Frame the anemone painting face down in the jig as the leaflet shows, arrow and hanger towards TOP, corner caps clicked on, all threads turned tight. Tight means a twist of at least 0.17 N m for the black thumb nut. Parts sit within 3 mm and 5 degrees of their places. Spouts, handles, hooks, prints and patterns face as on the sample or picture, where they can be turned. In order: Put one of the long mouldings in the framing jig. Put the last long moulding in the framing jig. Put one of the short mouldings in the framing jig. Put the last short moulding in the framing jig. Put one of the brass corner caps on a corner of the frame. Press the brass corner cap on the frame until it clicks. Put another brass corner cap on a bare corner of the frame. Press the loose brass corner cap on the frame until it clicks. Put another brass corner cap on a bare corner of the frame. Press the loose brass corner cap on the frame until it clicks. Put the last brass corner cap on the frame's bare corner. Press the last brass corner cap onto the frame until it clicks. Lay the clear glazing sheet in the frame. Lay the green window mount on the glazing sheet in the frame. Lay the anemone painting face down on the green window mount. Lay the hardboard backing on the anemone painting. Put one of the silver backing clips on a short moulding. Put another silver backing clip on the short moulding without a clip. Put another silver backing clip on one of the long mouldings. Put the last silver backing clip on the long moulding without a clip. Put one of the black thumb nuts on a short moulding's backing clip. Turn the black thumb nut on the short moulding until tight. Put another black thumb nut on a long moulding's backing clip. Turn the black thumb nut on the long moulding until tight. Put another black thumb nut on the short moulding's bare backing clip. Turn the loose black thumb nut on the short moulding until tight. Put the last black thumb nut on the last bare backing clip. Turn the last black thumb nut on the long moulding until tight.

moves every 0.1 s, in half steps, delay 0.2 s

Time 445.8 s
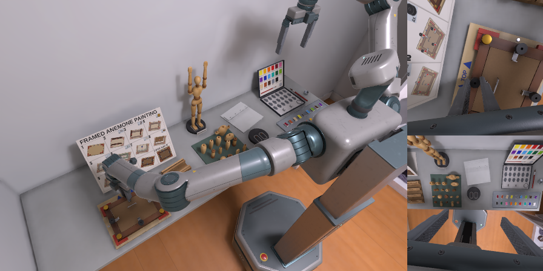C550 R594636491500600500588500547128e676587509 L416773380500600500580500440024e482672337

L502496500500654500500
L502496500502646500500
L502496498502608500500
hold
L502496498500528500500
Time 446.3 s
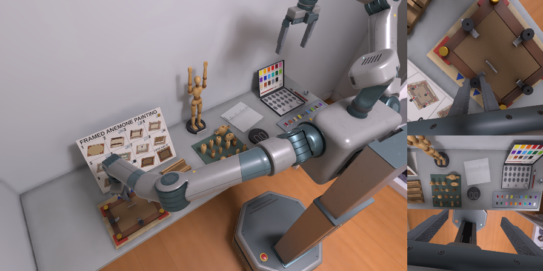C550 R594636491500600500588500547128e676587509 L416773380500600500491500400024e482673337

hold
hold
hold
L504496500500500500510
hold
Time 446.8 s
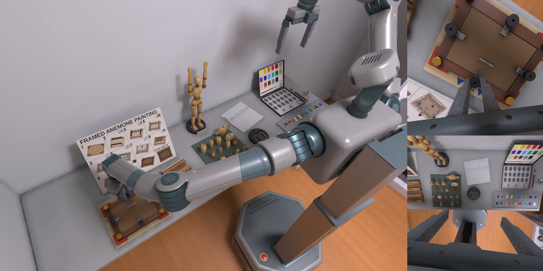C550 R594636491500600500588500547128e676587509 L416773380500600500472500404024e482673337

hold
hold
L502498500500492502500
L502498498500454502500
L502496498500410500500
L502496498500372500500
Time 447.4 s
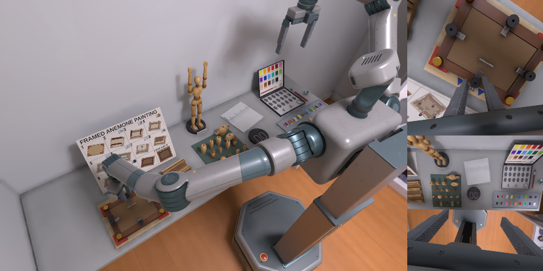C550 R594636491500600500588500547128e676587509 L416773380500600500473500404034e482673337

L502496500500356500500
L502498500500348500500
L502498500500348500500
L504498498500346500500
L504496498500346500500
